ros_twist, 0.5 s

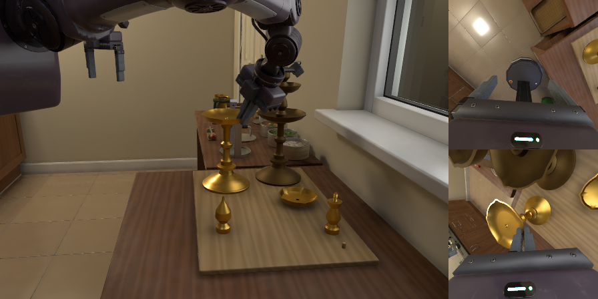R 422 -387 208, 17 54 -83, -21 -80 -56, 4. L 373 42 285, 0 0 -100, 0 -100 0, 110. Base. Camera -330 -824 409, 80 52 -31, 55 -84 1

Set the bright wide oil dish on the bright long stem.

right_twist: {linear: {x: -0.001, y: 0.002, z: -0.013}, angular: {x: -0.02, y: 0.00, z: 0.00}}
right_gripper: {position: 0.014}
left_twist: {linear: {x: 0.000, y: 0.000, z: 0.000}, angular: {x: 0.00, y: 0.00, z: 0.00}}
left_gripper: {position: 0.110}
cmd_vel: {linear: {x: 0.000, y: 0.000}, angular: {z: 0.000}}
